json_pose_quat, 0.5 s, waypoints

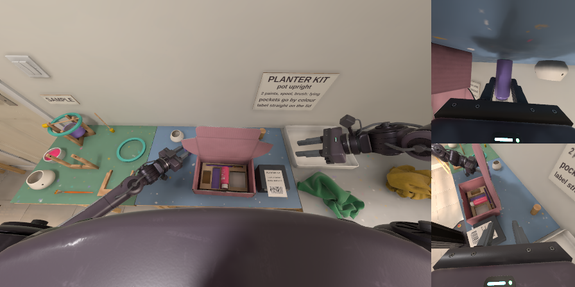R 384 -311 227, 28 65 -71, 92 -40 0, 40. L 475 146 62, 74 -60 -30, 63 78 0, 34. Base. Head 0 58. Camera 122 -1 685, 53 0 -85, 0 -100 0
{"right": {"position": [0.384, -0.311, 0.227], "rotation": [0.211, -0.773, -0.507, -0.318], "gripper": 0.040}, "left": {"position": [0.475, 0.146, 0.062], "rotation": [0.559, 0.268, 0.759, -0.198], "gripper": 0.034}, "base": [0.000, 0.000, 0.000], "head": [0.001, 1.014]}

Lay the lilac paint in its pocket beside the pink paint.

{"right": {"position": [0.384, -0.311, 0.228]}, "left": {"position": [0.443, 0.191, 0.095], "rotation": [0.443, 0.013, 0.877, -0.188], "gripper": 0.029}}
